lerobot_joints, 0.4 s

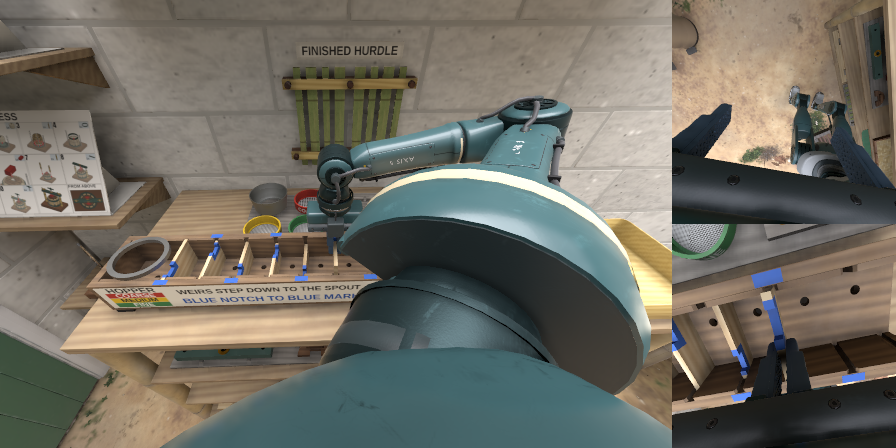R joints 73 102 -86 133 -96 78 89, 270 -397 128, 1 0 -100, -84 -54 0, 7. L joints 154 58 -115 100 -53 114 -138, 347 316 466, 0 0 -100, 0 -100 0, 110. Torso joints 449. Base. Head -59 42. Camera 72 -72 543, 38 -64 -67, -86 -51 0
{"right_j1.pos": 73.2, "right_j2.pos": 101.5, "right_j3.pos": -86.1, "right_j4.pos": 133.0, "right_j5.pos": -96.5, "right_j6.pos": 78.3, "right_j7.pos": 89.4, "right_grip.pos": 6, "left_j1.pos": 153.6, "left_j2.pos": 58.3, "left_j3.pos": -115.4, "left_j4.pos": 99.6, "left_j5.pos": -53.2, "left_j6.pos": 114.4, "left_j7.pos": -137.9, "left_grip.pos": 100, "t1.pos": 448.8, "forward.pos": 0.0, "left.pos": 0.0, "turn_left.pos": 0.0, "pan.pos": -59.1, "tilt.pos": 42.0}

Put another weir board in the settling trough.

{"right_j1.pos": 66.5, "right_j2.pos": 97.6, "right_j3.pos": -92.6, "right_j4.pos": 129.7, "right_j5.pos": -105.1, "right_j6.pos": 68.0, "right_j7.pos": 92.0, "right_grip.pos": 0, "left_j1.pos": 153.6, "left_j2.pos": 58.3, "left_j3.pos": -115.4, "left_j4.pos": 99.6, "left_j5.pos": -53.2, "left_j6.pos": 114.4, "left_j7.pos": -137.9, "left_grip.pos": 100, "t1.pos": 448.8, "forward.pos": 0.0, "left.pos": 0.0, "turn_left.pos": 0.0, "pan.pos": -59.1, "tilt.pos": 42.0}
